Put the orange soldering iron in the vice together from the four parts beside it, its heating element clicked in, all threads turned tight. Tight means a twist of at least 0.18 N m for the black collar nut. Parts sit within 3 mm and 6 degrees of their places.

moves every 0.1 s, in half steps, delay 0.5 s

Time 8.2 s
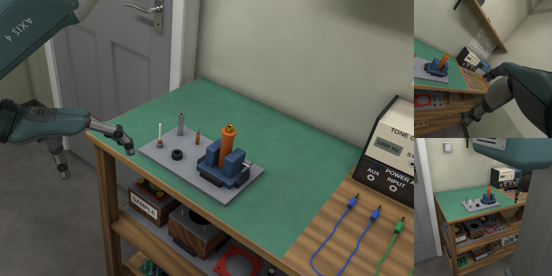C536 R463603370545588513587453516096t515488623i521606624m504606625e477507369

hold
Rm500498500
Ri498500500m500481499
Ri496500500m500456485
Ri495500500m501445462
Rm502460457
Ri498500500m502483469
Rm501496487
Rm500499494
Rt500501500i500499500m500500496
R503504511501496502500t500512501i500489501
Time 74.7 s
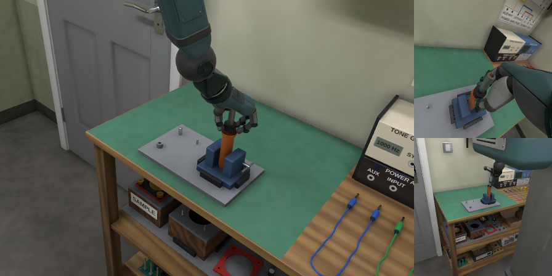C536 R525624435491594532599506509030t511525623i524568625m506571624e468494393

R500496506474462489500i500499500
R498496507469452486500
R497496509466446485500
R497496509466446485500
R495498506471454488500
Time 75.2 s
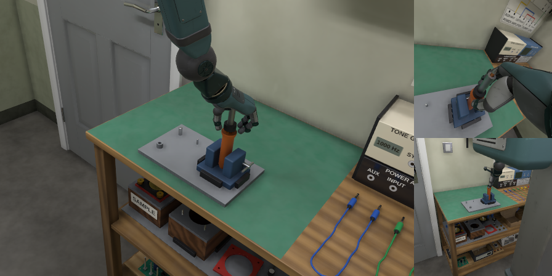C536 R525624435492596528599504514038t515520624i524574625m507573625e468494393

R499498502478464490500
R499498502486476494500
R499498502493486496500
R501500502495492497500
hold
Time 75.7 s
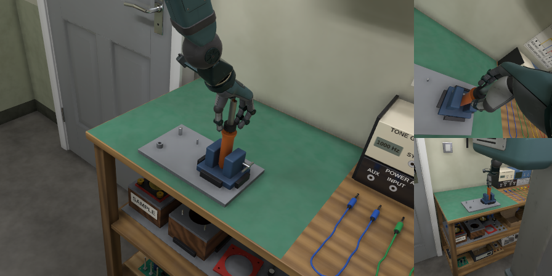C536 R524623436498600497584503555038t515520624i524573625m507573625e467493395

R500500500
hold
hold
Rt500505500i500495500m500495500
R498498501
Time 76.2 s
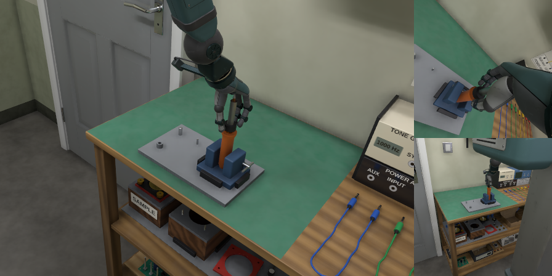C536 R524623436504599487573506568038t515520624i524573625m507573625e466492396

Rt500505500i500495500m500495500
Rt500504500i500495500m500495500
Rt500504500i500495500m500494500
Rt500504500i500499500m500500499
Rt500507498i499496499m500496498
R499502498500502500500t502520494i498490497m499490496
R502500499503508503500t503531487i498483494m499483493
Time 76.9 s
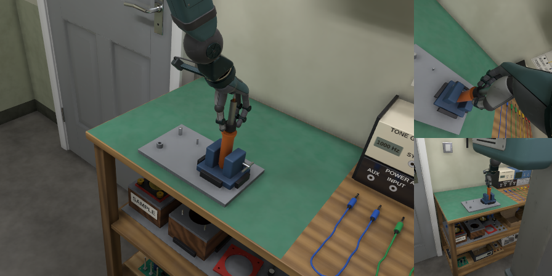C536 R524622436504599487573506568029t515525624i524568625m507569626e466492396

R502500499508516506500t504533486i498481493m499482492
R501500498509520508500t505533486
R503500497509520508500t506534486m499482493
R503500497509520508500
R503500497511520507500t508534485
R503502495510520505500
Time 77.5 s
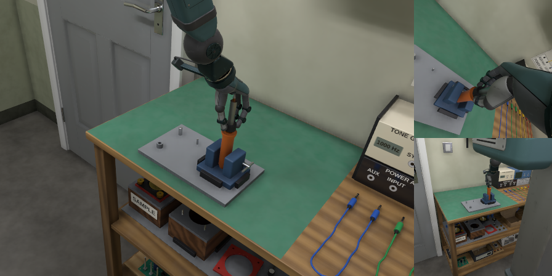C536 R524623436503599488575506566022t515529624i524565625m506566625e466492396

R503502495510520505500
R505502494510520505500
R504502493510520505500
R504504493510520505500
R504504493510520505500
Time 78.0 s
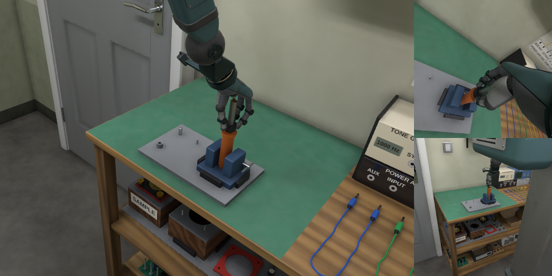C536 R524623436495600497585506553021t512529624i525563625m505566625e467492395

R502504493512520505500t510534486m500481492
R502504493512520505500
R502504493512518505500
R502506493511518503500t511534485i495484494
R502506493511518503500
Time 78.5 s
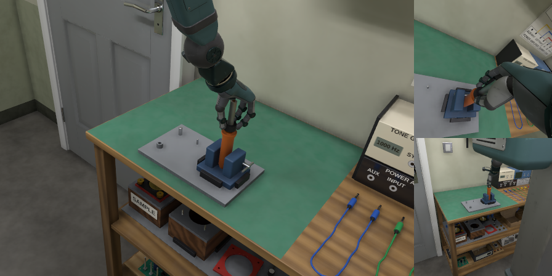C536 R524623436491599508592506538020t512529624i525562625m506566625e467492395

R500506494511518503500
R500508494511518503500t513534485
R502508493511516503500
R502508491511516503500t515534485
R500508492513516502500
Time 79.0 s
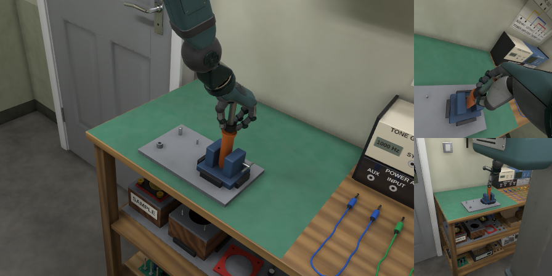C536 R524623436490597520597506523020t511529624i525562625m507566625e468493394

R500508492513516502500
R502508491511514503500t517534484m498480491
R502508491507510502500
hold
R502508493
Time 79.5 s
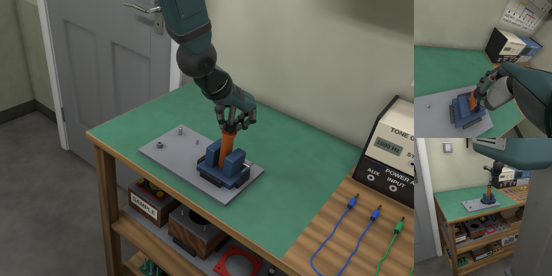C536 R524622436491595531599506510020t510530623i524563625m507566625e468493393

hold
Rt513526491i497486495m500485494
Rt505509498i499495499m500495498
Rt500499500i500501500m500501500
Rt500497500i500503500m499503500
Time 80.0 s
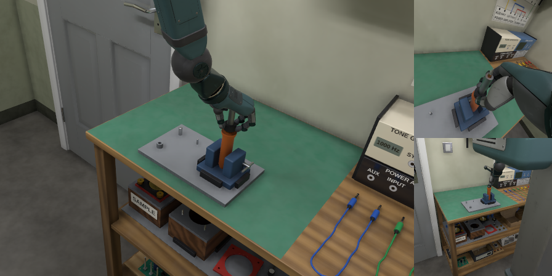C536 R524623435494592539600506502020t510530623i524563625m506567625e468494393

Rt501496500i500505500m499505500
Rt503485500i500515499m500515499
Rt504486501i499515500m501510500
Rt504491501i499509500m501505500
Ri499501500
R500500500t501501500i500499500
R500498500
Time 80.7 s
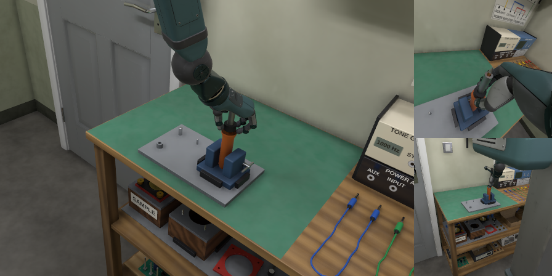C536 R525624435494592539600506501030t510525623i524568625m505572625e468494393

R500484500498496499500
R500466500495492497500
R501444502491488497500
R499430502488484495500
R499420502488482493500
R499418502486480494500
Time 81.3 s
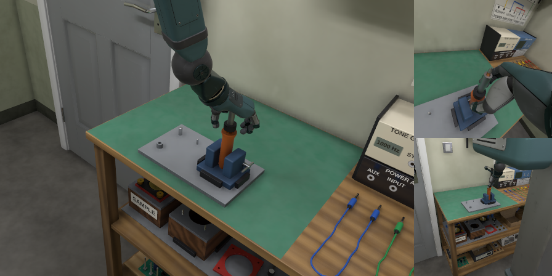C536 R525623435494592539600506501050t515514624i524580625m506579625e468494393

R499416504486480494500
R497418503486480494500
R487428498486478494500
R476440490483476493500
R468454483483474493500
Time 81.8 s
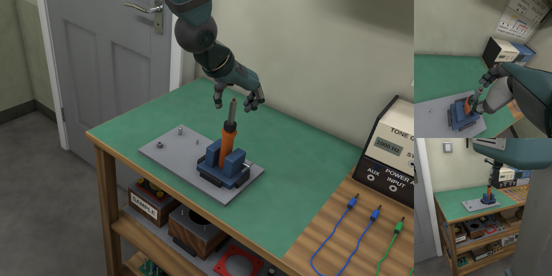C536 R525606435494595530599502514050t515514624i524580625m506579625e467479392

R462464478483474493500
R460470478483476493500
R463472480484478494500
R473480485488484495500
R482486489493488498500
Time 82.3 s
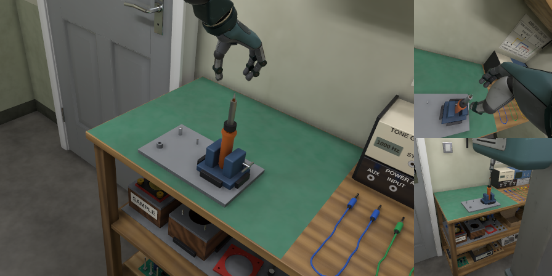C536 R521588433496599515594499534050t515514624i524580625m506579625e462461390

R490494495496494499500
R498498499
hold
hold
hold
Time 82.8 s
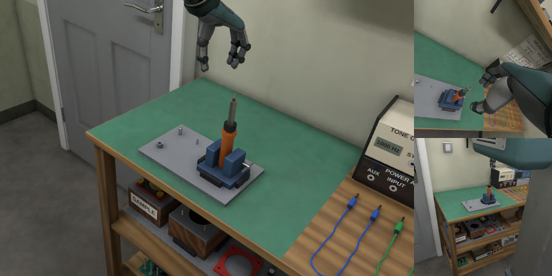C536 R513581427500600501586499551050t515514624i524580625m506579625e457450388

hold
hold
hold
hold
hold
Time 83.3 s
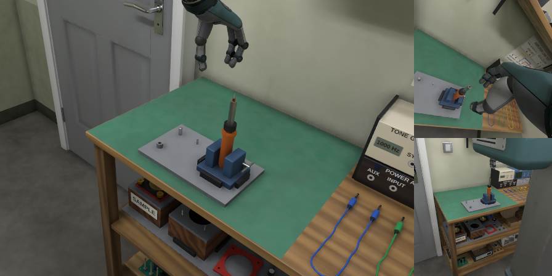C536 R512580427500600500585500553050t515514624i524580625m506579625e456448388

hold
hold
hold
hold
hold
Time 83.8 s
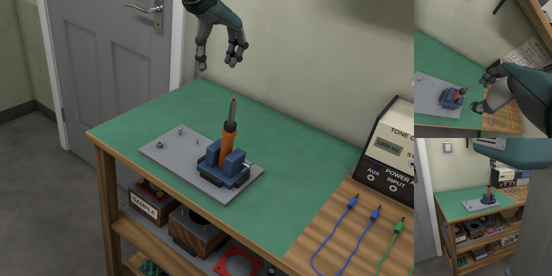C536 R512580427500600500585500553050t515514624i524580625m506579625e456449388

done
